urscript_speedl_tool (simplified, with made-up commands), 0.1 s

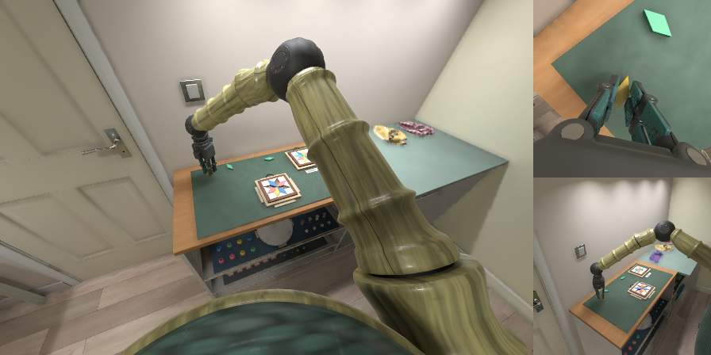R -278 562 665, 0 100 2, 89 1 -45, 21. Base. Camera 642, 0 68 73, 100 0 0

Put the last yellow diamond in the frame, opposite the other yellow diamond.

speedl(in_tool([0.085, 0.273, -0.001, 0.09, 0.11, -0.39]), a=5)
rq_move(219)
set_base([0.000, 0.000, 0.00])
